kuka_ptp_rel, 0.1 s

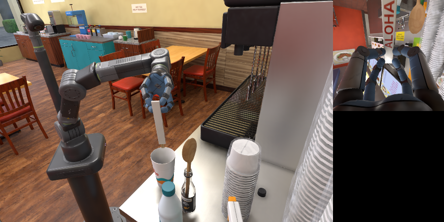R joints -124 -29 -123 66 80 -98 -140, 449 -418 358, -20 -94 -26, 65 -33 68, 25, tips 0 -20 145, 23 1 145, 2 21 145, -21 -2 145. Camera 410 -949 633, 11 87 -49, 99 -16 -6

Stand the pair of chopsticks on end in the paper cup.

PTP_REL {A1 0.28, A2 0.26, A3 -1.06, A4 2.82, A5 0.91, A6 0.52, A7 2.77}
GRIP(10.8)
